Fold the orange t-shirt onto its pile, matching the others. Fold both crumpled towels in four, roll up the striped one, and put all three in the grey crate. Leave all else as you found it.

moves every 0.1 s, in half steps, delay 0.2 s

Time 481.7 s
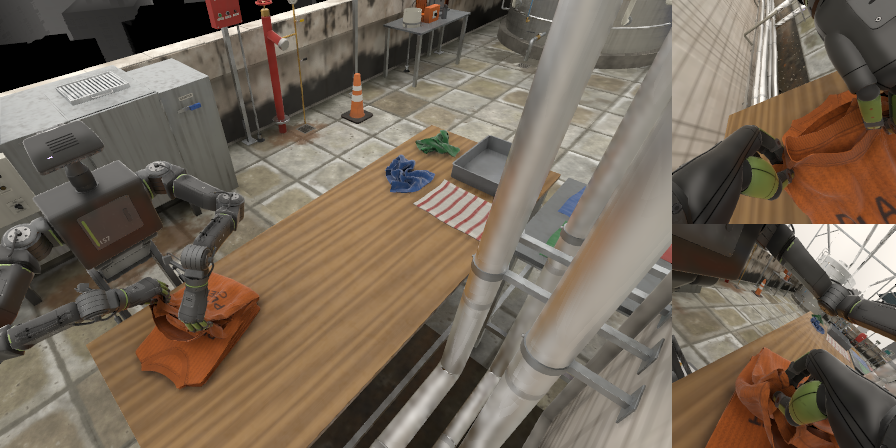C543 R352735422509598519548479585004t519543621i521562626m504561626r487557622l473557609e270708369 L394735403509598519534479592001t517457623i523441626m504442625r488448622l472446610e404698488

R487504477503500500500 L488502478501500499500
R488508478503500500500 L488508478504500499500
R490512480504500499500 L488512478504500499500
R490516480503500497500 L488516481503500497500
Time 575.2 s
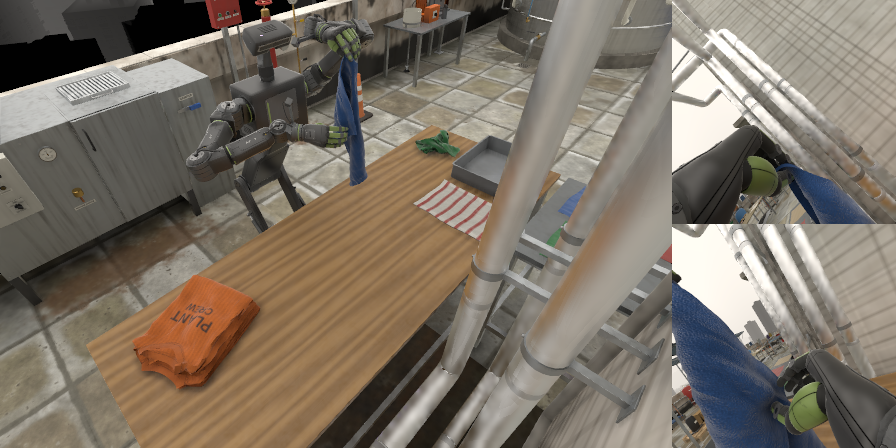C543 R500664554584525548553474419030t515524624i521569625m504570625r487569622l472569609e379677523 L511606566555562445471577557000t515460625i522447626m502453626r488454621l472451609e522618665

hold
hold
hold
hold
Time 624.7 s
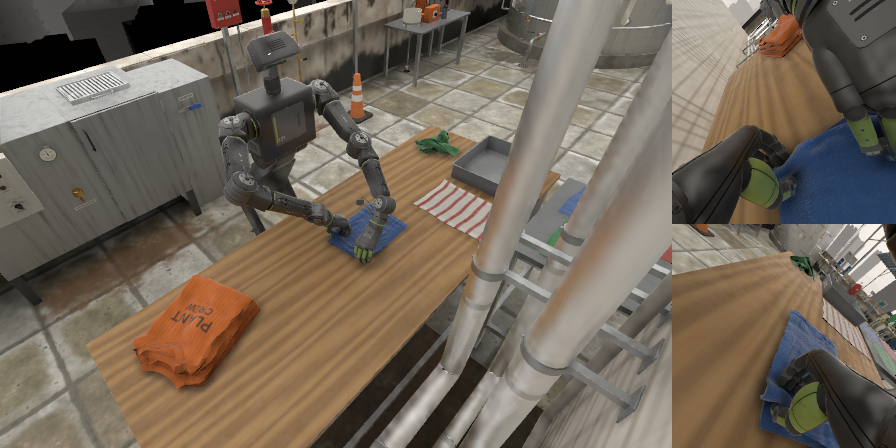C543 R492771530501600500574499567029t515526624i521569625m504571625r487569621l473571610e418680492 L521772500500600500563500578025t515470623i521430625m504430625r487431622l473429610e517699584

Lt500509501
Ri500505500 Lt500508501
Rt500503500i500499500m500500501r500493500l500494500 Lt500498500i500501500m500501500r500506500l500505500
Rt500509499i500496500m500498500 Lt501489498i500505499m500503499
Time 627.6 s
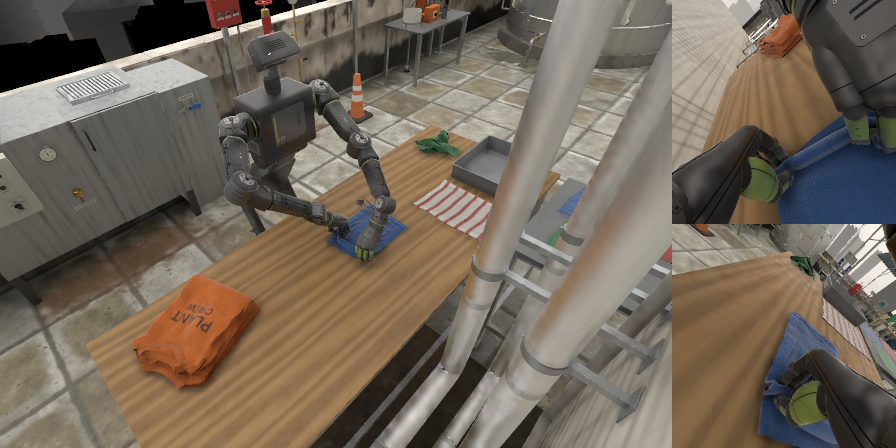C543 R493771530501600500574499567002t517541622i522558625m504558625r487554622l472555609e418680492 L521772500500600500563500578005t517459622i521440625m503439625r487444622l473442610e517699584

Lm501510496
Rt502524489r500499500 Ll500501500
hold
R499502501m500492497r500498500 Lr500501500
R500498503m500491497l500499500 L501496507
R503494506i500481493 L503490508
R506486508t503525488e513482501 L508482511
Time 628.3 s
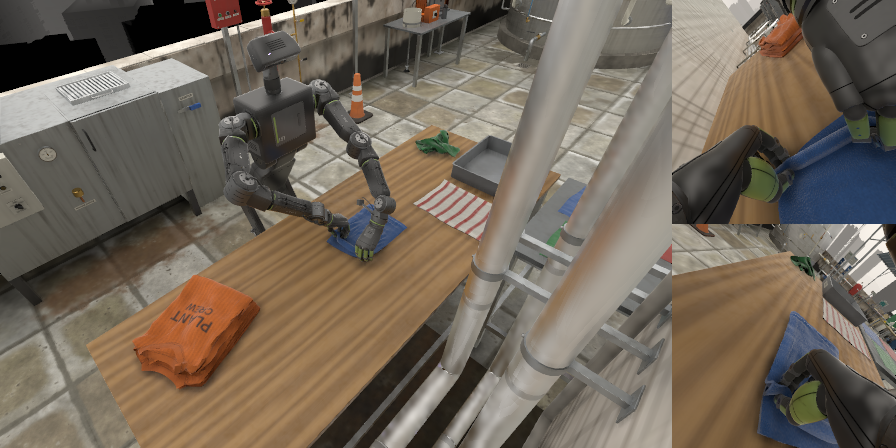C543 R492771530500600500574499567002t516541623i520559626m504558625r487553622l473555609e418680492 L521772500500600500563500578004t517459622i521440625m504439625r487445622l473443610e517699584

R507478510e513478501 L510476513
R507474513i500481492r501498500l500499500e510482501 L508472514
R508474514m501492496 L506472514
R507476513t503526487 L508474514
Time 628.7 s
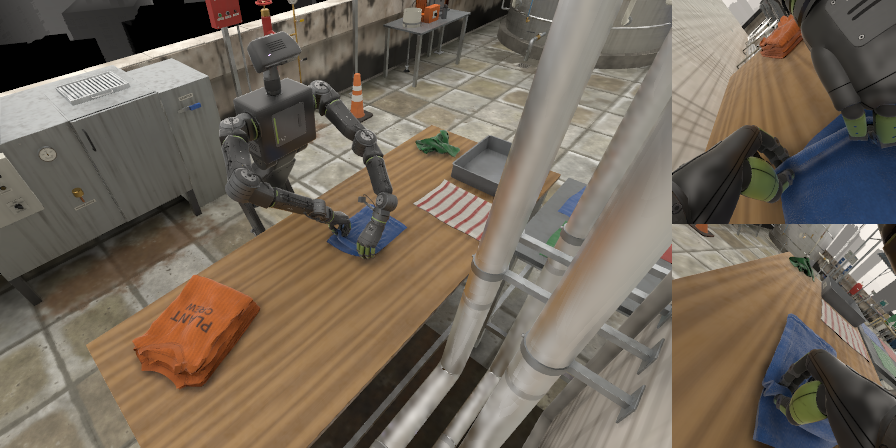C543 R494767531500600500574500567002t516541623i519558626m503557625r487552622l473553609e421675492 L523768502500600500563500578004t517459622i521440625m504439625r487445622l473443610e525697588

R508476511 L508474511
R507480510 L506480511
R506484508 L503486508
L503490506
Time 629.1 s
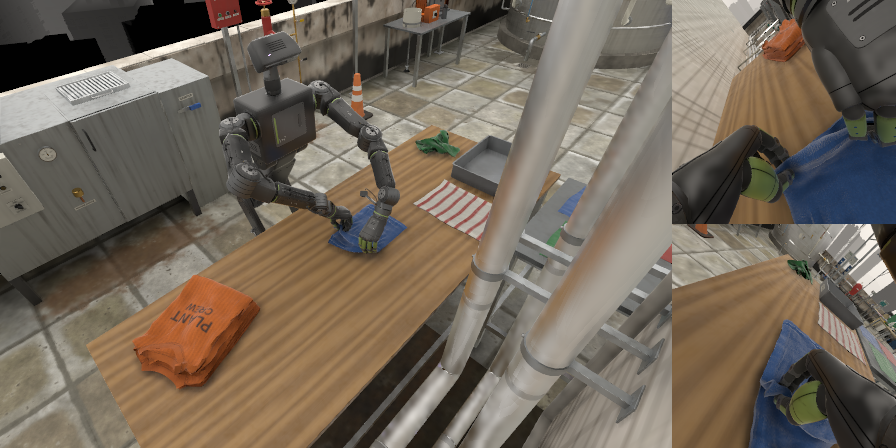C543 R496763533500600500574500567002t516541623i519558626m504557625r488551622l473553609e422672492 L525763504500600500563500578004t517459622i521440625m504439625r487445622l473443610e529695591

L499494504
hold
hold
hold
hold
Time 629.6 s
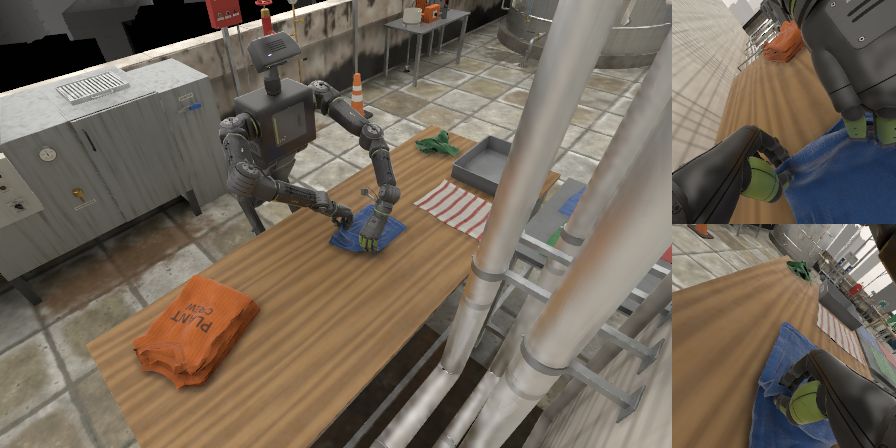C543 R496762534500600500574500567002t516541623i519558626m504557625r488551622l473553609e422671492 L525763504500600500563500578004t517459622i521440625m504439625r487445622l473443610e530695592

R494502500 L496502501
R490508496 L494508497
R487514493 L490512493
R484518487 L487516493
R483522486 L486520492
R484520487 L489520492
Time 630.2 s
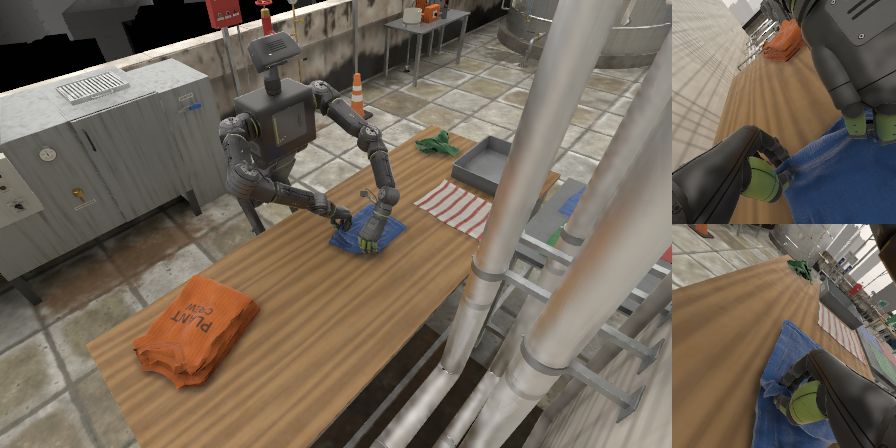C543 R494764532500600500574500567002t516541623i519558626m504557625r488551622l473553609e420674492 L524765503500600500563500578004t517459622i521440625m504439625r487445622l473443610e526696589

R486516492 L489514494
R489510494 L493508499
L496502501
R499500501
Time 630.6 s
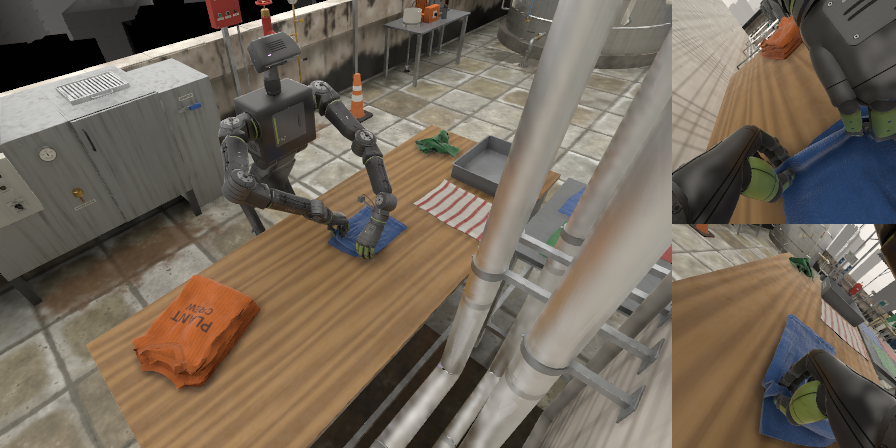C543 R491768529500600500574500567002t516541623i519558626m504557625r488551622l473553609e417677491 L522769500500600500563500578004t517459622i521440625m504439625r487445622l473443610e522698586

hold
hold
Rt503525488m501492497r500500499
Rt502514494i501490496m501499499r499507500l498507501
Rt500491501i502508500m500512501r499520501l498514502
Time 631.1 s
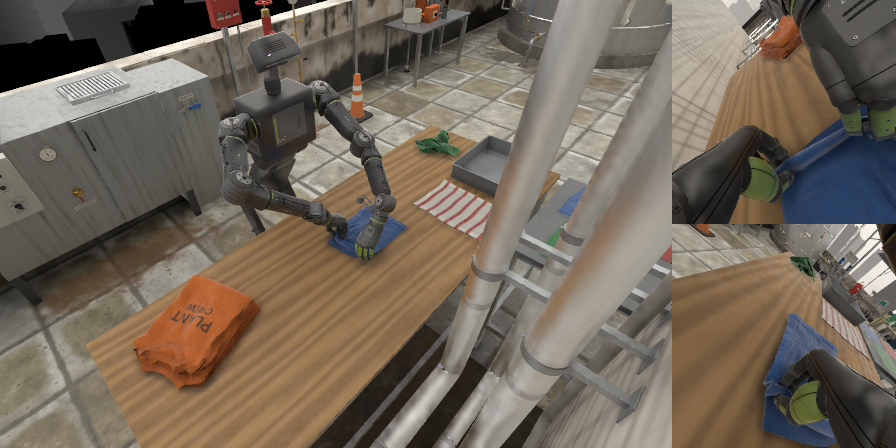C543 R491769529500600500574500567002t516541623i519558626m504557625r488551622l473553609e416678491 L521770500500600500563500578004t517459622i521440625m504439625r487445622l473443610e521699586

Rt499475502i501514500m500520501r500523501l500523500
Rt499472502i501520500m500517500r501515499
Rt499481500m500511499r501509499l501509499
Rt500493499r500506499l501507499
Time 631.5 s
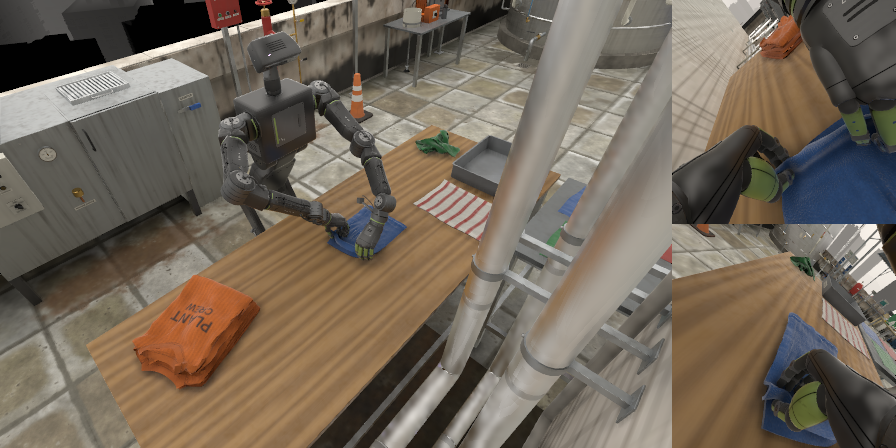C543 R491769529500600500574500567030t515526625i521568626m504572626r487572623l471572611e416678491 L521770500500600500563500578004t517459622i521440625m504439625r487445622l473443610e521699586

Rt500499500i500502500m500502500
hold
hold
Rl500501500
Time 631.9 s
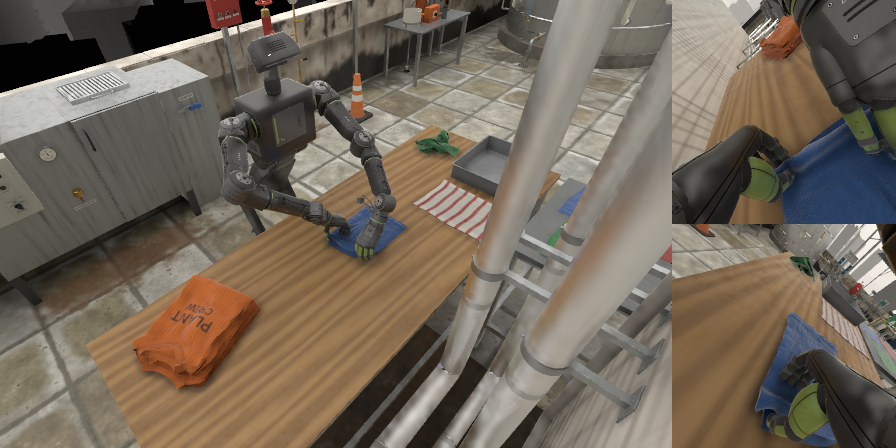C543 R491769529500600500574500567050t515514625i521580626m504579625r487580622l472582609e416678491 L522770500500600500563500578004t517459622i521440625m504439625r487445622l473443610e521699586

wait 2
R499488501503500497500t500499500i500501500m500501500r500502500l500501500
R496480499507500493500t500497500i500502500m500502500r500503500l500502500
R496476496510500490500l500502500
R496478496508500492500
R496486499506500494500m500501500 L499498504
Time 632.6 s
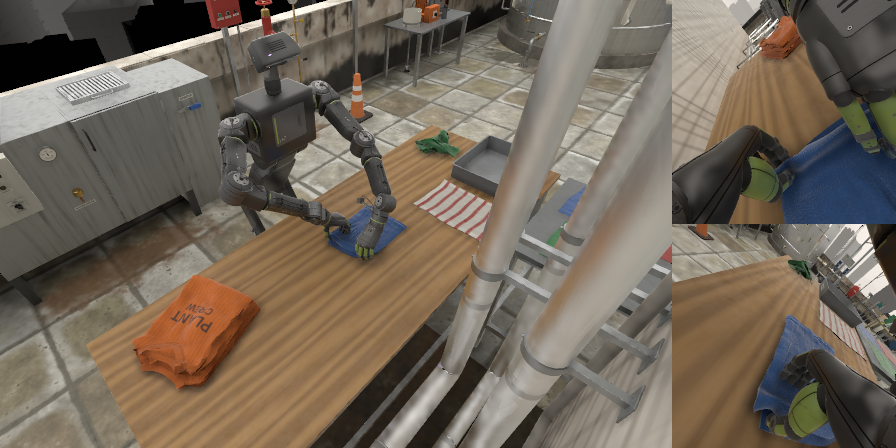C543 R491767528503600504574495567053t515513625i521581626m504581625r487582622l472583609e411680490 L522770500500600500563500578004t517459622i521440625m504439625r487445622l473443610e521699586

hold
hold
hold
R503502503
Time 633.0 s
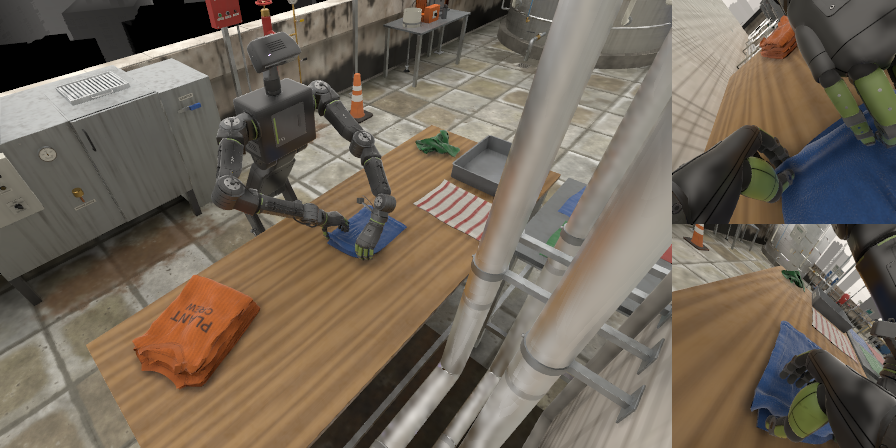C543 R490764527507599507574490567055t515511625i521581626m504582625r487582622l472584609e408682490 L521770500500600500563500578004t517459622i521440625m504439625r487445622l473443610e520699586

R506504503499500501500
R508508503
R510510501497500500500e517502503
R511512503497500500500
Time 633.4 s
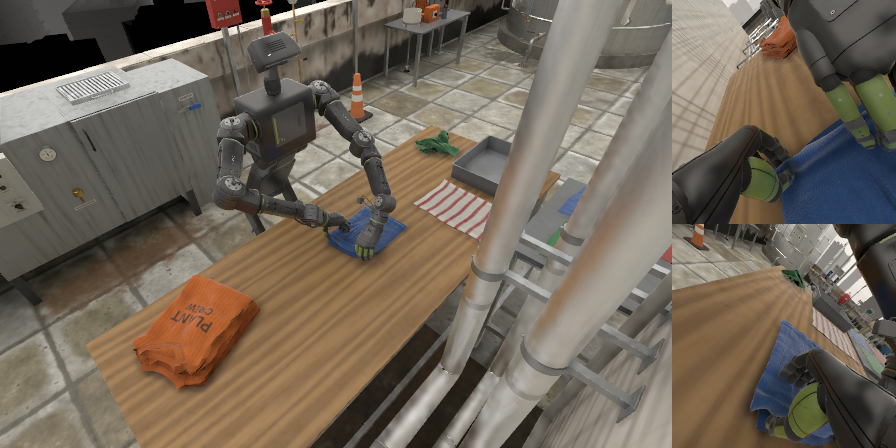C543 R491765527506600507574491567055t515511625i521581626m504582625r487582622l472584609e409682490 L521770500500600500563500578004t517459622i521440625m504439625r487445622l473443610e520699586

R513510501499500501500
R507510501
R506506503499500501500
hold
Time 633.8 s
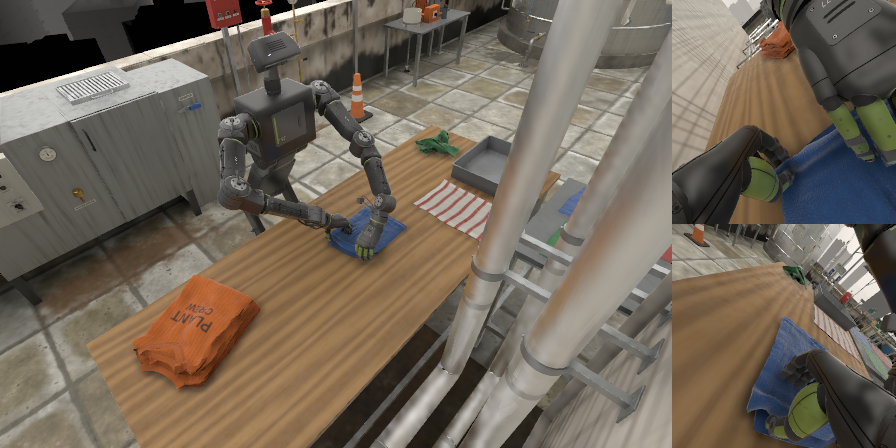C543 R493768527506600506574492567055t515511625i521582626m504582625r487582622l472584609e413684491 L522770500500600500563500578004t517459622i521440625m504439625r487445622l473443610e520699585

hold
hold
R500502503
R500506503
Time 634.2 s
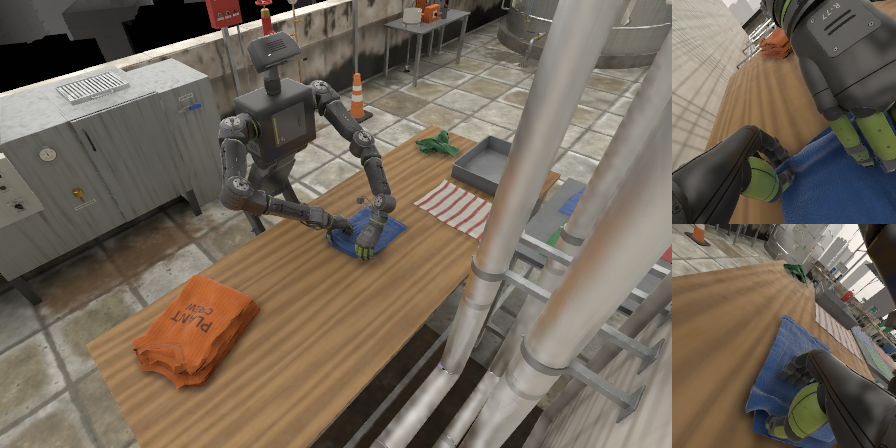C543 R494769527505600506574492567055t515511625i521582626m504582625r487582622l472584609e414684491 L521770500500600500563500578004t517459622i521440625m504439625r487445622l473443610e520699585

R500510503
R500508503
R500504503
Rt500501500
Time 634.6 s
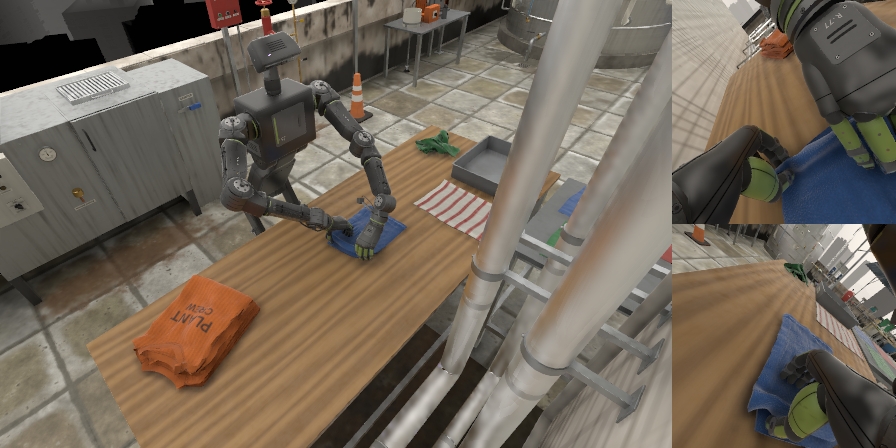C543 R494771527505600506574492567055t515511625i521581626m504582625r487582622l472584609e414685491 L521770500500600500563500578004t517459622i521440625m504439625r487445622l473443610e520699585

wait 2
Rt500504500i500498500m500499500r500494500l500494500
Rt501512499i500494499m500497500
Rt501519498i500490499m500495500
Rt501517498i500490499m500494500r500496500l500497500
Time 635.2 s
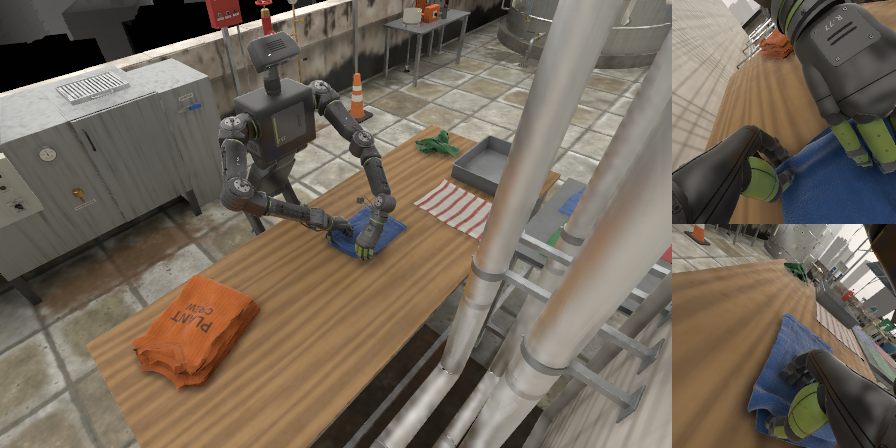C543 R494771527505600505574493567051t515514624i521580626m504581625r487578622l472579609e414685491 L521770500500600500563500578004t517459622i521440625m504439625r487445622l473443610e520699585

Ri500492499m500494499r500494500l500495500
Rt500502500m500494500r500493500l500493500
Rt500498501i500497500r500494500l500493500
Rt500497500i500499500r500497500l500497500
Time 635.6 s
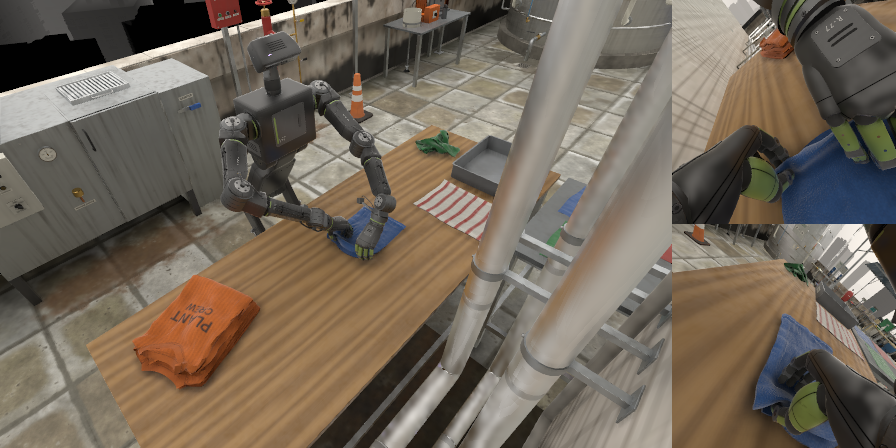C543 R494771527505600506574492567027t516530623i521570624m504574625r487571622l472574609e414685491 L521770500500600500563500578004t517459622i521440625m504439625r487445622l473443610e520699585

Rt500494501i500502501m500501500r500502500l500502500
Rt499490501i500505501m500503500r500507500l500507500
Rt499490501i500506500m500503500r500507500l500508500
Rt500491501i500506500m500503500r500505500
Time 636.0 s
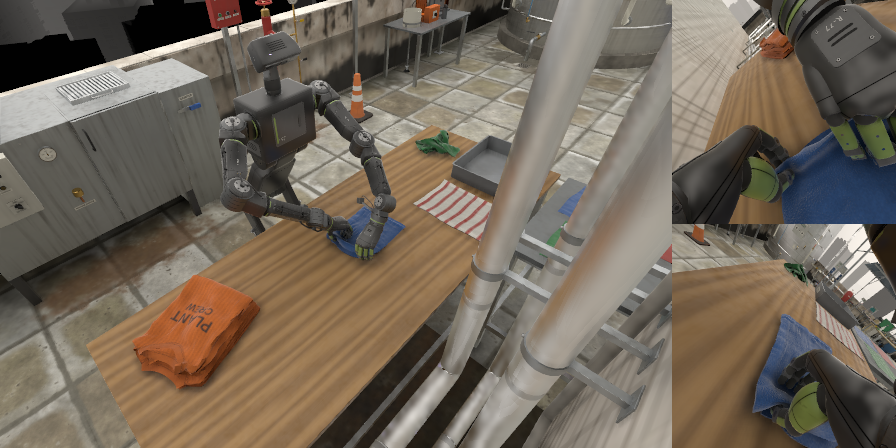C543 R494771527505600506574492567033t515525624i521571625m504574625r487572622l472574609e414685491 L521770500500600500563500578004t517459622i521440625m504439625r487445622l473443610e520699585

Rt500493501i500505500
Rt500494501m500502501
hold
Rt500503500i500499500m500499500r500495500l500495500
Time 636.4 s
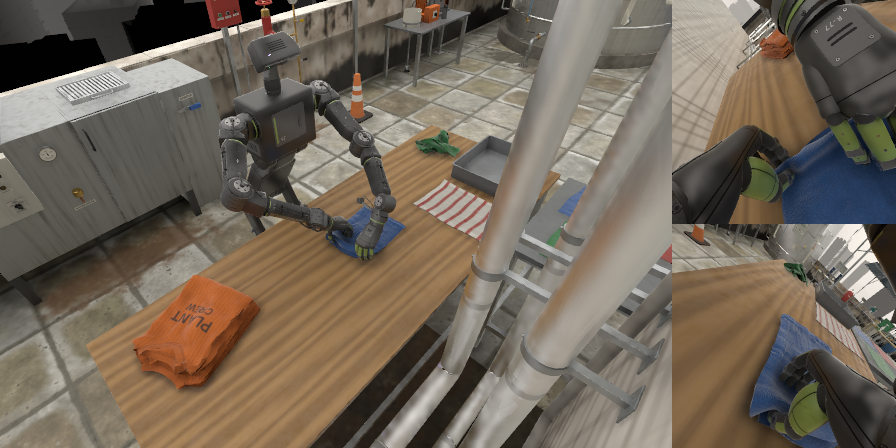C543 R494771527505600506574492567045t515517624i521577625m504577625r487577622l472579609e414685491 L522770500500600500563500578004t517459622i521440625m504439625r487445622l473443610e520699585

Rt501512498i500495500m500497499
Rt502519496i500491499m500495499
Rt502519496i500491499m500495499r500498500l501498500
Rt501516496i499491498m500494499r500497500l501497500
Rt500506499i500494499r500496500l500496500
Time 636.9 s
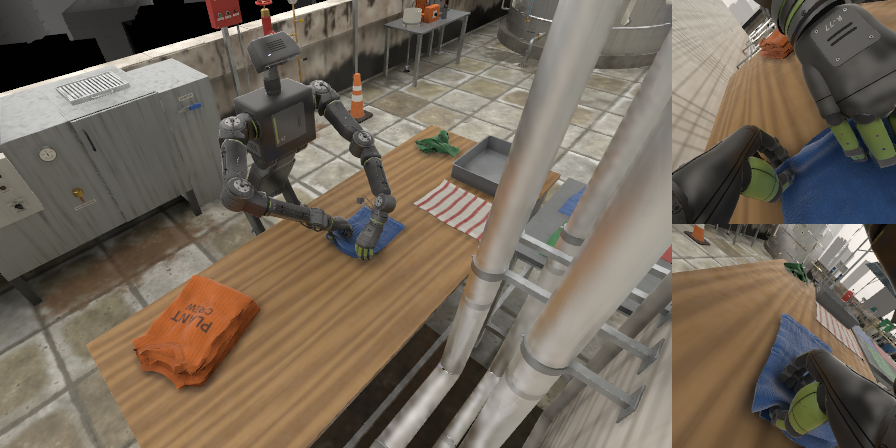C543 R494771527505600506574492567031t516528623i521573625m504574625r487572622l472574609e414685491 L521770500500600500563500578004t517459622i521440625m504439625r487445622l473443610e520699585

Rt500501501m500496500r500496500l500495500
R499500501t499496502i500499501r500496500l500496500
Ri500499500l500497500
Rt500497501i500499500m500498500r500497500l500497500
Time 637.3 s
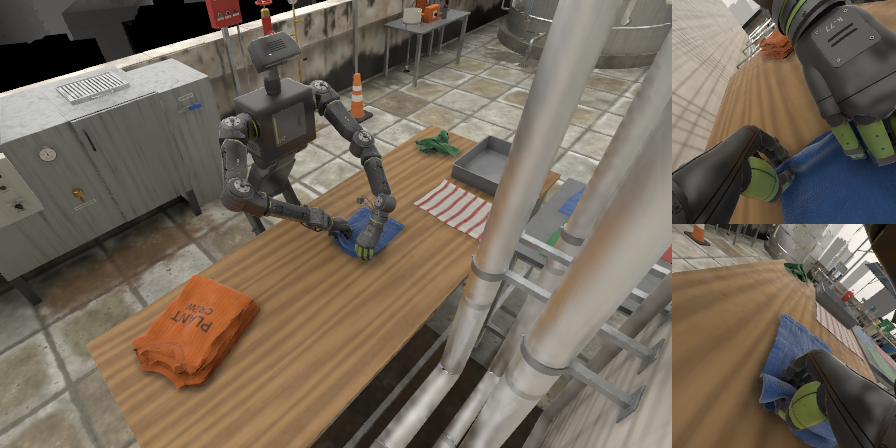C543 R494771527505600506574492567014t516539621i521566624m504569624r487567622l472569609e414686491 L521770500500600500563500578004t517459622i521440625m504439625r487445622l473443610e520699585

Rt500499500m500498500
Rt500503499i500497500m500497500r500498500
Rt501507498i500495499m500497499
Rt502515495i499491498m500494499l500499500
R497502503t502519492i499489496m500493498r500498500
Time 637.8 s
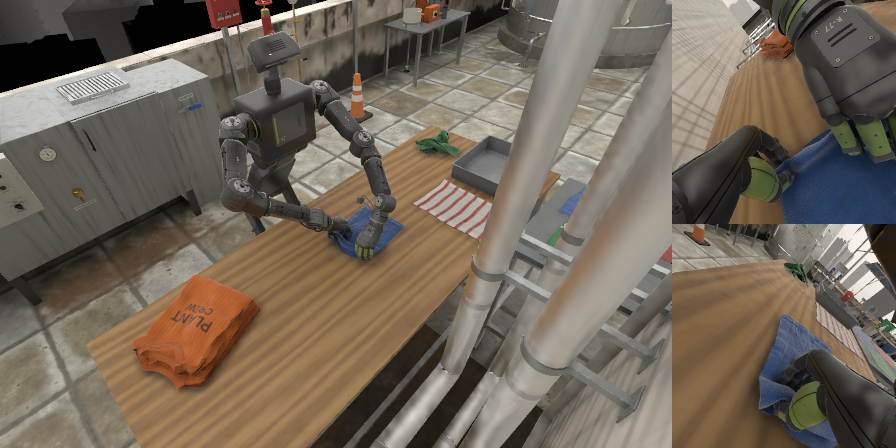C543 R494771527505600506574492567012t516538621i521564624m504566624r487564622l472565609e414686491 L522770500500600500563500578004t517459622i521440625m504439625r487445622l473443610e520699585

Rt502517492i500488496m500493498l500499500
Rt502516493m501493498r500497500l500498500
Rt502516493i500488497
Rt502517492i499487496m501493498
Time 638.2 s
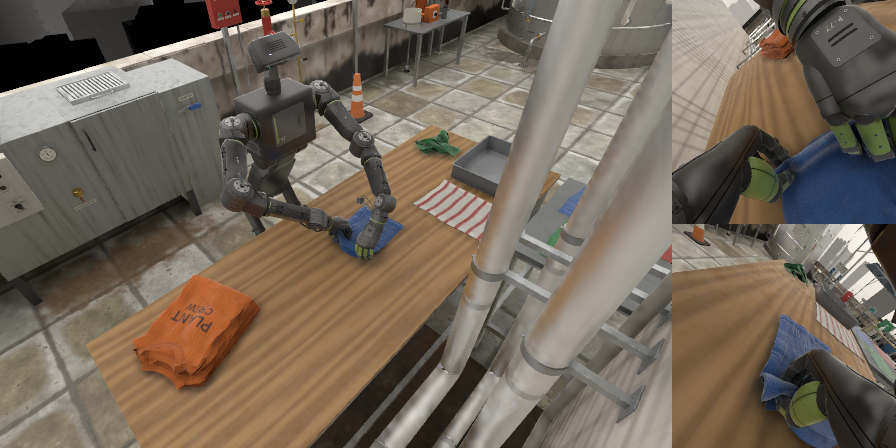C543 R494771527506600506574492567005t516543620i521563624m504564624r487562622l472563609e414686491 L522770500500600500563500578004t517459622i521440625m504439625r487445622l473443610e520699585

Rm500492498r500498500l500498500
Rt502518492i499486496r500497500
hold
Rt502519491i500485495m500492497l500499500
Rr500497499l500499500
Rt502520491m500492497
Ri499485495
Rm501492497l500499500
hold
Rt502520490i499484494m501491497r501497500
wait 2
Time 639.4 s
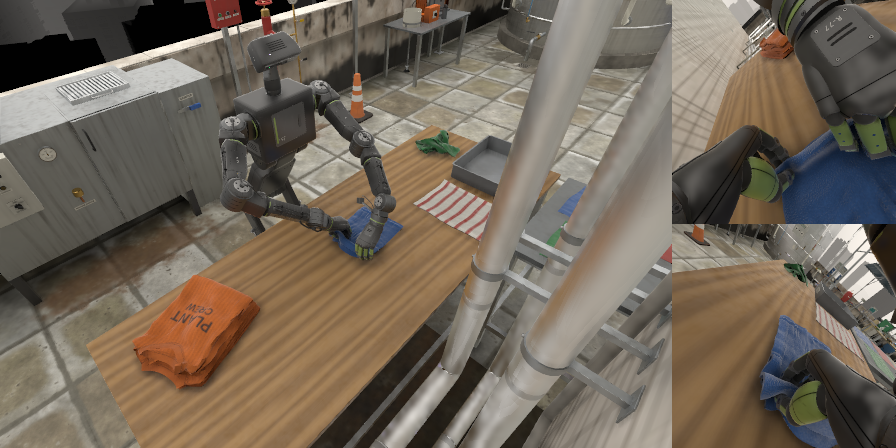C543 R494771527506600506574492567004t516543621i521562625m504562625r487559622l472559609e414686491 L521770500500600500563500578004t517459622i521440625m504439625r487445622l473443610e520699585

L500496506
R499500504t502521490r500498499l501499500 L501494507
R501496507 L503490508
R504488510l500499500 L504486510
R506482511 L506482511
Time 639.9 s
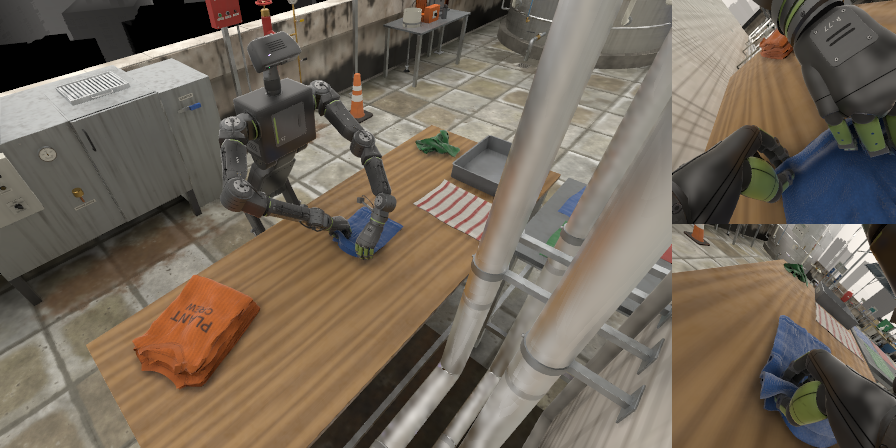C543 R494771527506600506574492567004t516543621i521562625m504562625r488558622l473559609e414685491 L522769500500600500563500578004t517459622i521440625m504439625r487445622l473443610e522698586

R507478513i499483494 L507482513
R508478514m500491497 L507482513e514486506
R508476511r500498500 L507482513
R508478511 L506482511
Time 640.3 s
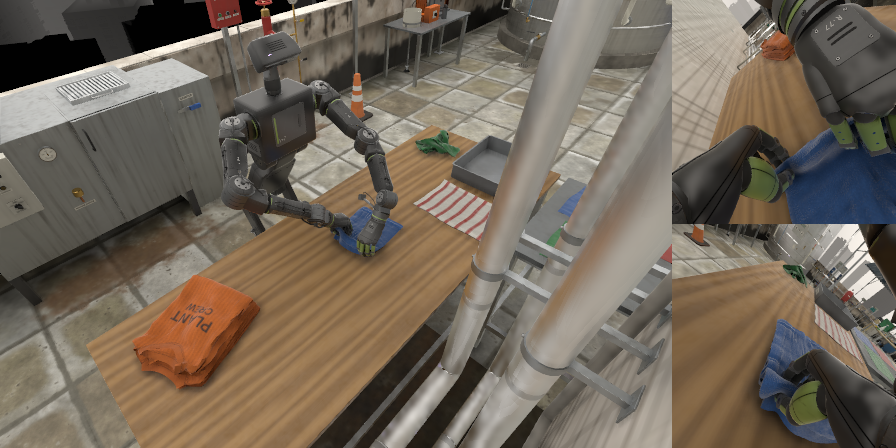C543 R496768529505600506574492567004t516543621i521562625m505561625r488558622l472558609e415683491 L523767502500600500563500578004t517459622i521440625m504439625r487445622l473443610e525697589

R507478513 L506484511
R507478513t502522489r500498499l500499500e513482501 L507482510
R506482508 L507484510
R504486507 L504488510
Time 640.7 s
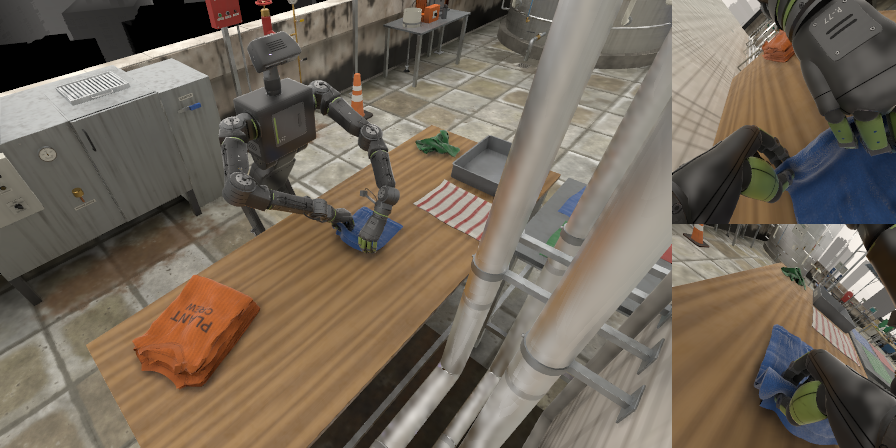C543 R497763531505600506574493567004t516543622i521562625m504561625r487558622l472558609e417678491 L525763504500600500563500578004t517459622i521440625m504439625r487445622l473443610e530694591

hold
hold
hold
hold
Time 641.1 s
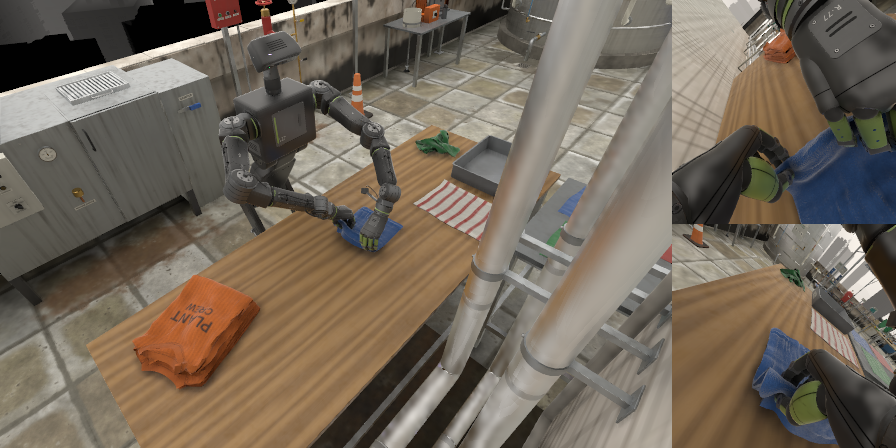C543 R498761532505600506574493567004t516543622i521562625m504561625r487557622l472557609e418677491 L526762504500600500563500578004t517459622i521440625m504439625r487445622l473443610e531693592

R500496503
hold
L499498501
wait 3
R503490506497500503500 L504486510499500501500
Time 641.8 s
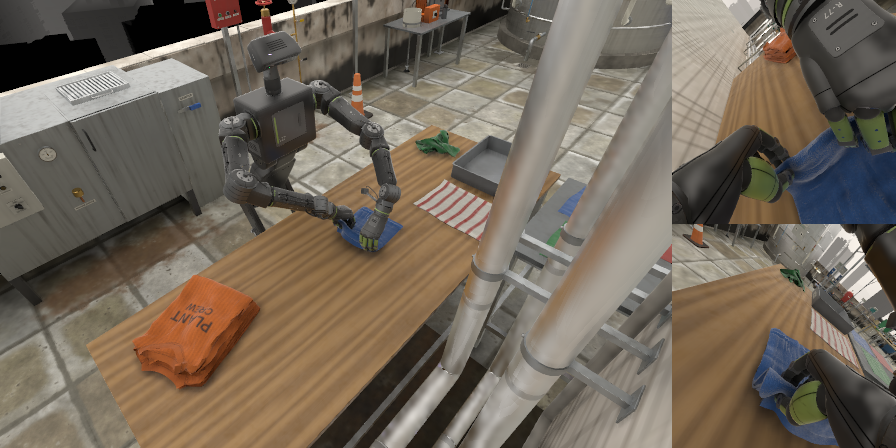C543 R498761532505600506574493567004t516543622i521562625m504561625r487557622l472557609e418677491 L526762504500600500563500578004t517459622i521440625m504439625r487445622l473443610e530693592

R507480513494498506500 L510474516496500504500
R513470518493496507500 L517464523494500506500
R517466523490494510500 L521460530493500507500
R518468524487494510500 L524462533493500507500
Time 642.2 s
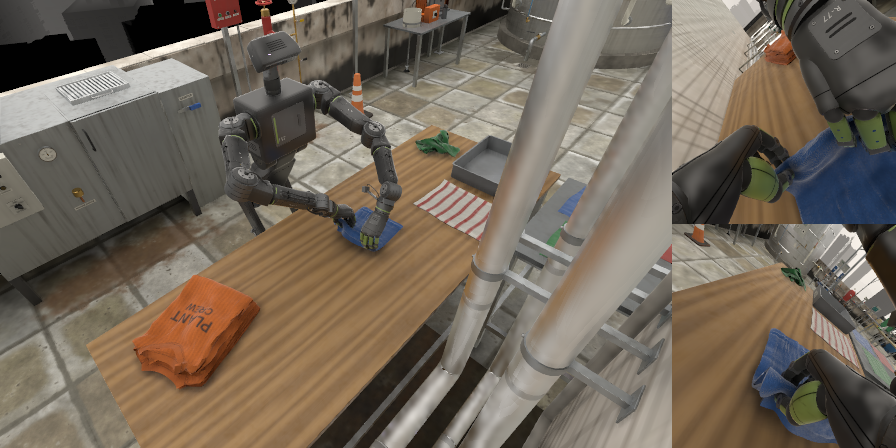C543 R499759533503600504574495568004t516543622i521562625m504561625r487557622l472557609e420674492 L527759505499600499563502578004t517459622i521440625m504439625r487445622l473443610e533693594

R518474524487496510500 L523468531493500507500
R518482524489496511500e551466525 L523476531492502508500
R520486525489494511500e557472531 L523484531492502508500
R521492530487496513500i500483494m500491496 L525494534490500510500
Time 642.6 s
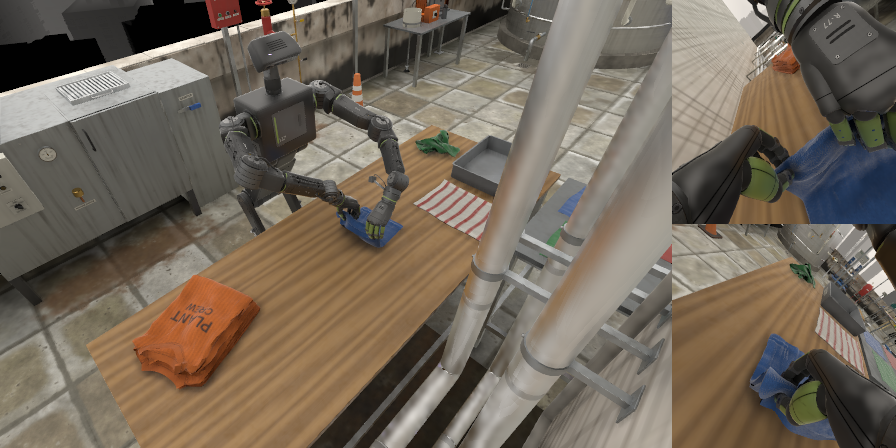C543 R503753537495600494570508571004t516543622i521562625m504561625r487557622l472557609e433663497 L532751512493599493563510577004t517458622i522440625m504439625r487445622l473443610e542691606

R523498531486498514500 L527500535487500513500e514518540
R524506533486500514500i499483494r500498500e559500540 L527508538486500514500
R524512533486500514500e555516538 L527514538484500516500
R524518533484500516500t502523489e555526541 L527520535484500516500i499517494
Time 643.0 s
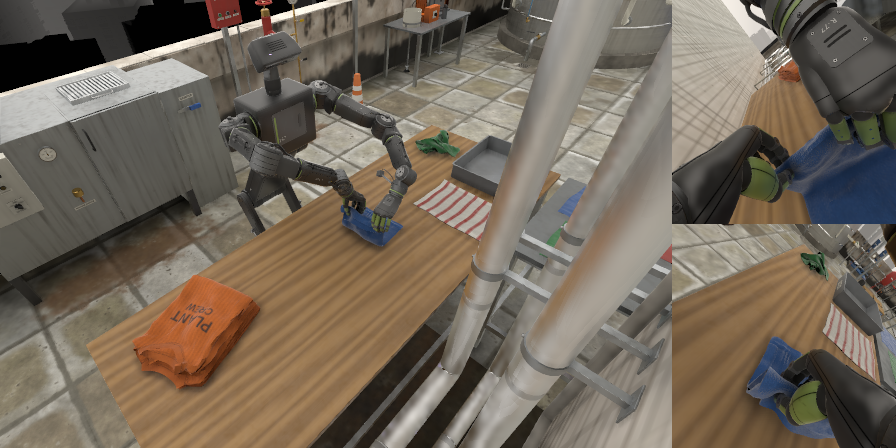C543 R507753543484598484567522571004t517542622i522561625m504560625r487557622l472557609e445659505 L538751519485598484562522575004t517458622i522440625m504439626r487445622l473443610e545695615

R523520531484500516500e554534542 L527522535484500516500
R520520528484500516500e548536542 L524520533484500516500
R517522525484500516500i499483494e541540541 L521524530486500517500t502477489l500501500
R516524524484500516500l500499500e542546545 L517528525484500518500r500501500
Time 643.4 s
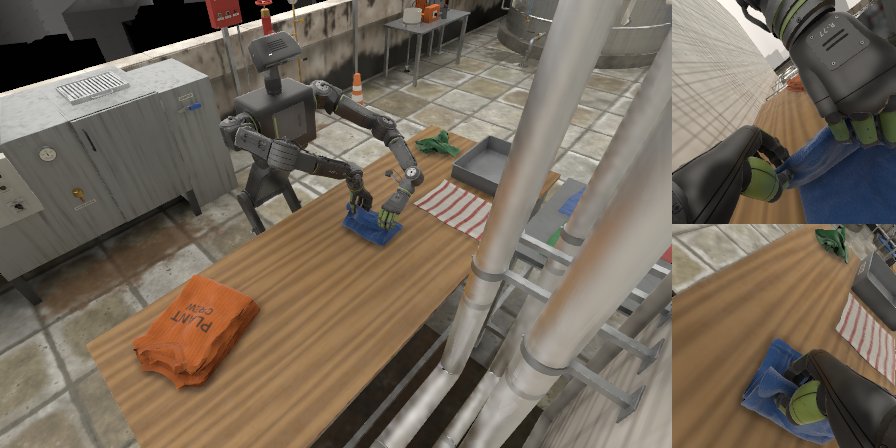C543 R513757549473592473563538568003t517542622i521561625m504560625r487556622l472557609e456665514 L544755526474593473558538572004t517458622i522440626m504439626r487445622l473443610e545703622

R513524521483500514500e538544547 L517530523484500516500e486520489
R507522516486500511500t502524488e528538540 L513526518487500513500m500511495e476524476
R504516510492500508500e518530530 L507518513492500508500e472526472
R501506504496500504500e511516517 L499512507496500504500e482512479
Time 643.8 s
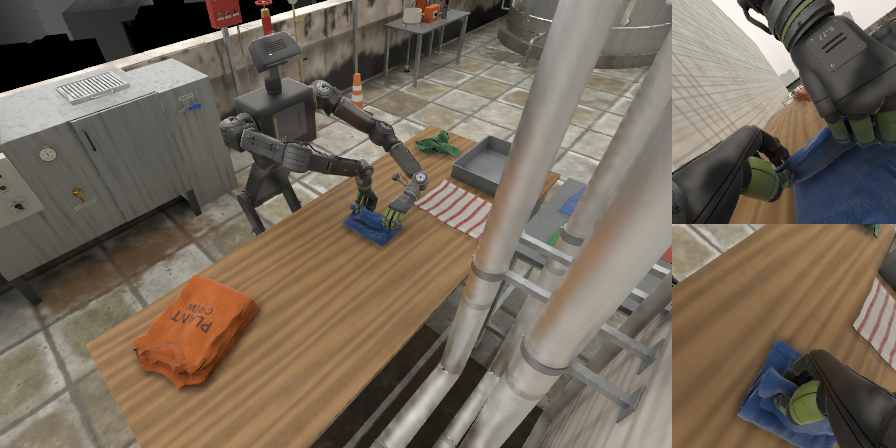C543 R516762553463586464558552563003t516542622i520561625m504560625r487556622l472557609e463672521 L548761531464586464553551567003t517457622i522439626m504438626r487446622l473444609e543708622

hold
Ri501483494m501492497r500498499
hold
hold
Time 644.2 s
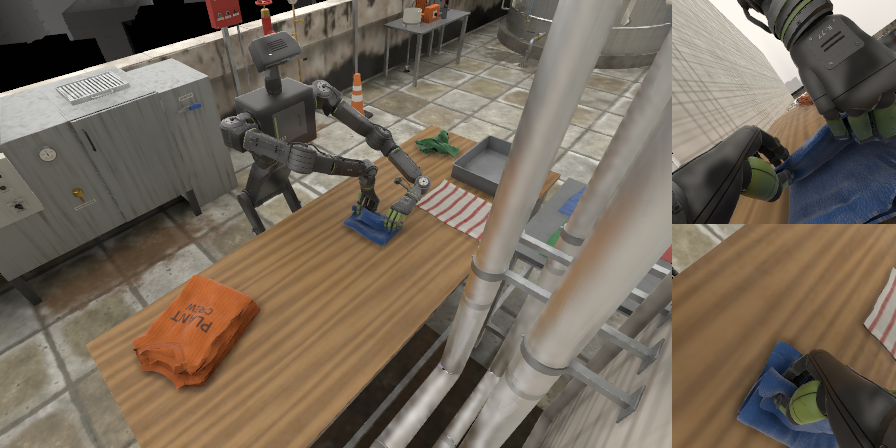C543 R517764554460582460556557560003t516542622i520561625m504559625r487556622l472556609e465675525 L549764532460582460551556565003t517457622i522439626m503438626r487446622l473444609e539711619

hold
R496498499t501525488i498483493m500491496 L494496500
hold
hold
L497496500
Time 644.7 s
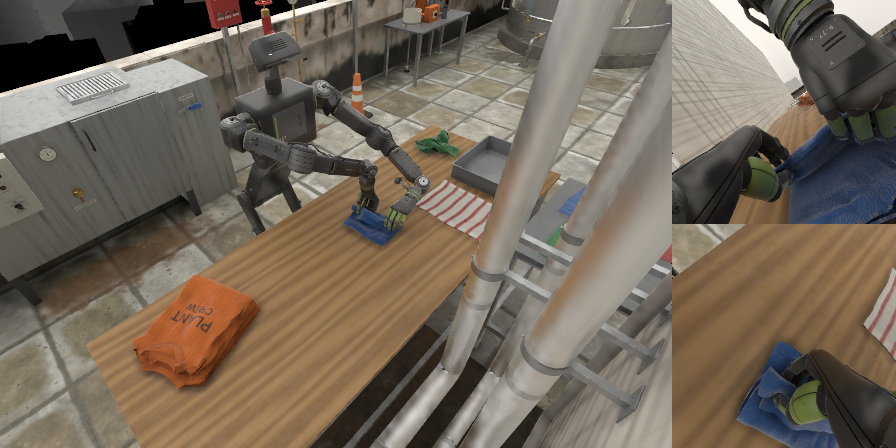C543 R516764554460582460556557560003t517542623i521560626m504559625r487555622l472556609e465675525 L549764532460583460551556565003t517457622i522439626m503438626r487446622l473444609e539711619

hold
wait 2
Rt501519492i499486495m501493497 L497498503t501482492i498515494m501510496
R497500503t501516494i499488496m501494498e500518500 Lt501485494i498514495m501509497
R500504506t500510496i500491497m500497498r501501500l500502500e497524500 L499500504t500491496i498510496m501506497r500498500l500498500
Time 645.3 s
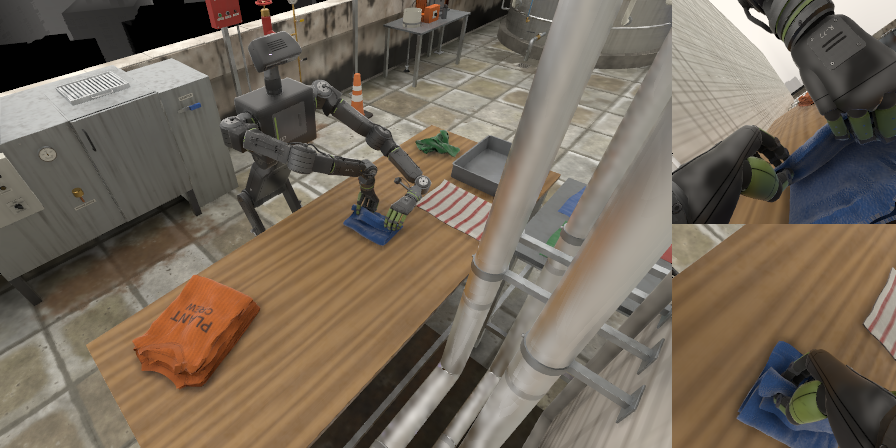C543 R516764554460582460556557560003t517542623i521561626m504559625r487555622l472556609e465675525 L549764532460583460551556565003t517457622i522439626m503438626r487446622l473444609e539711619

R501504504t499498500i500498499m500501500r500506500l500506500e501522504 L500502506t499503500i499502498m501501498r500493500l500494500
R501502504t498484501i500508499m500509500r501510499l500514500e503516506 L500502506t499517502i500492500m501493499r501488500l499486500
Rt498488502i500503500m500504500r500507500l500507500e497514500 Lt499513502i500496500m500496499r500492500l500494500
R497498503503500497500t499482501i501511500m500510500r500512500l501509500 L497496503503500497500t499518501i500489500m500490500r500488500l501491500
